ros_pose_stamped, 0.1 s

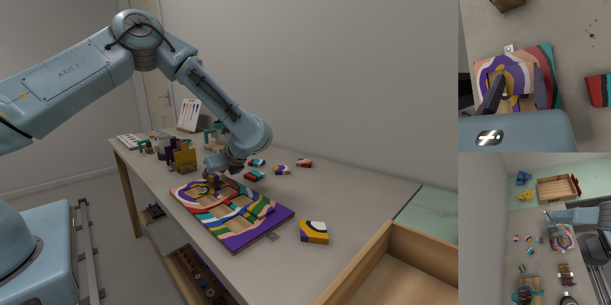R 574 -1 48, -5 71 -70, 100 -2 -8, 49. Camera 252 -495 302, 56 77 -32, 79 -60 -6
pose: {position: {x: 0.5740, y: -0.0011, z: 0.0476}, orientation: {x: -0.669, y: -0.635, z: -0.247, w: 0.297}}
gripper: {position: 0.0491}

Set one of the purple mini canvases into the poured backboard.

pose: {position: {x: 0.5742, y: -0.0007, z: 0.0468}, orientation: {x: -0.668, y: -0.636, z: -0.245, w: 0.299}}
gripper: {position: 0.0431}
